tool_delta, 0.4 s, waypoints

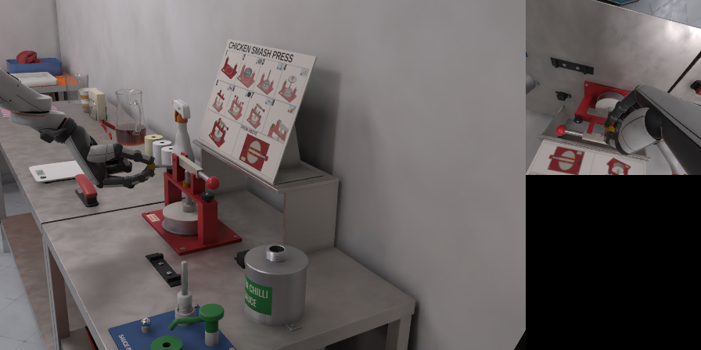R -274 427 1287, 99 4 16, -6 98 17, 7, tips 21 51 177, 33 79 179, 8 79 178, -14 61 80, -31 59 72. Base. Camera 615, 1 33 95, 100 -2 0

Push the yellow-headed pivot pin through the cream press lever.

R454519497503459462493t500514496i498491496m500494497r500500500l501500500 B500500500
